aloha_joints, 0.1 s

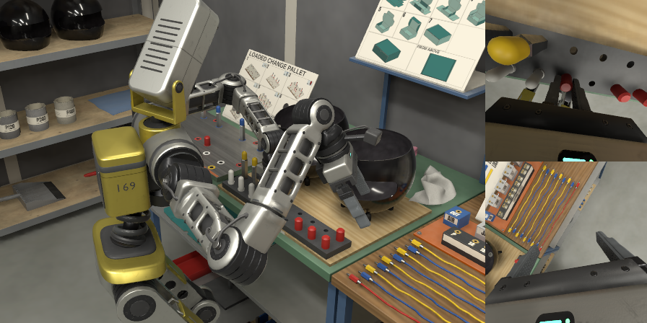R joints 158 90 -111 113 -96 115 -134, 338 -475 365, 43 -25 -87, -50 -86 0, 110. L joints 91 23 -103 110 86 -77 104, 365 39 54, 1 0 -100, 29 -96 0, 21. Torso joints 355. Base. Camera -184 -1278 954, 29 84 -47, 94 -33 -2
[1.580, 0.396, -1.804, 1.918, 1.494, -1.352, 1.823, 0.19, 2.760, 1.564, -1.930, 1.975, -1.667, 2.003, -2.332, 1.00, 0.355, 0.000, 0.000, 0.000]

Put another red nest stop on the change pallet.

[1.591, 0.399, -1.794, 1.923, 1.508, -1.362, 1.823, 0.00, 2.760, 1.564, -1.930, 1.975, -1.667, 2.004, -2.332, 1.00, 0.355, 0.000, 0.000, 0.000]
